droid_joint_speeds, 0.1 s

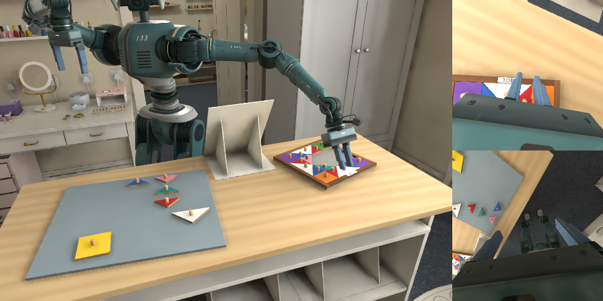R joints 119 10 -91 83 -62 97 -105, 416 18 405, 0 0 -100, 0 -100 0, 110. L joints 92 114 -136 49 -40 30 -33, 54 860 70, 29 42 -86, 82 -57 0, 23. Torso joints 482. Base. Camera 1074 1006 613, -76 -47 -45, -51 86 -4

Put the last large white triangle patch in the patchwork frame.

[0.01, 0.00, 0.00, -0.03, 0.01, 0.02, -0.02, 0.00, -0.56, -0.65, 0.11, -0.12, 0.20, 0.06, 0.59, 0.79, -0.009, 0.000, 0.000, 0.00]
